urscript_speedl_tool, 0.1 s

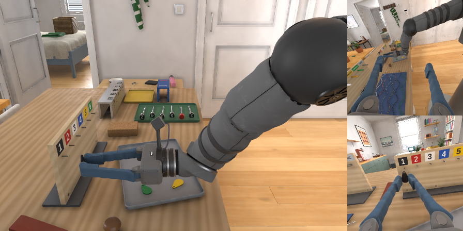R -186 340 474, -100 2 -2, -2 2 100, 19. L 139 124 17, -10 21 97, 94 35 2, 124. Camera 1239, 0 42 91, 100 0 0

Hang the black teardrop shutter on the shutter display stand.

speedl(in_tool([0.000, 0.000, 0.000, 0.00, 0.00, 0.00]), a=5) # right
rq_move(227) # right
speedl(in_tool([0.000, 0.000, 0.000, 0.00, 0.00, 0.00]), a=5) # left
rq_move(0) # left
